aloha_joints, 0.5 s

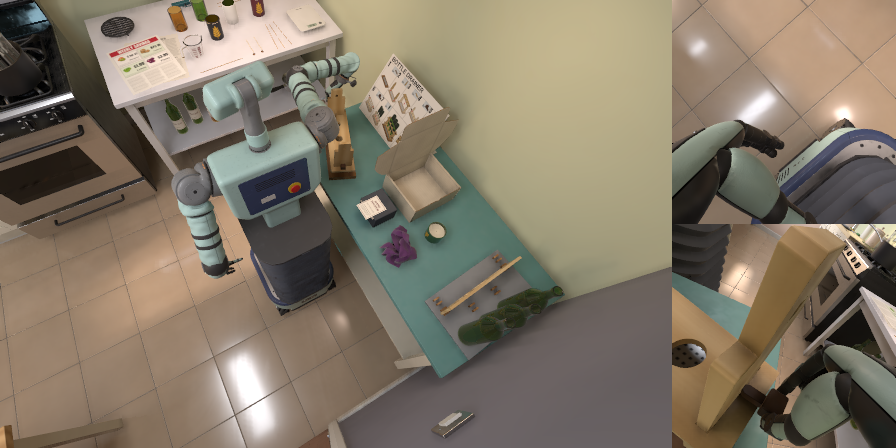R joints 88 19 117 82 45 143 -25, 394 -470 895, -24 -4 -97, 37 92 -13, 10, tips 12 23 104, 13 54 105, 6 38 53. L joints -29 13 -4 64 63 -35 60, 33 268 468, 15 -77 -62, -1 -63 78, 81, tips 13 10 103, 18 -89 104, 3 -90 105. Torso joints 251. Base. Camera -628 134 2036, 36 -24 -90, -48 -88 4
[-0.511, 0.220, -0.073, 1.114, 1.106, -0.617, 1.041, 1.00, 0.013, 0.010, 0.103, 0.018, -0.089, 0.104, 0.003, -0.090, 0.105, 1.529, 0.339, 2.047, 1.430, 0.784, 2.496, -0.445, 0.12, 0.012, 0.023, 0.104, 0.013, 0.054, 0.105, 0.006, 0.038, 0.053, 0.251, 0.000, 0.000, 0.000]

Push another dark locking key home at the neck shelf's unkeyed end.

[-0.511, 0.220, -0.073, 1.114, 1.105, -0.617, 1.042, 1.00, 0.013, 0.010, 0.103, 0.018, -0.089, 0.104, 0.003, -0.089, 0.105, 1.518, 0.355, 2.052, 1.408, 0.779, 2.503, -0.433, 0.00, 0.013, 0.031, 0.103, 0.014, 0.046, 0.103, 0.006, 0.037, 0.054, 0.251, 0.000, 0.000, 0.000]
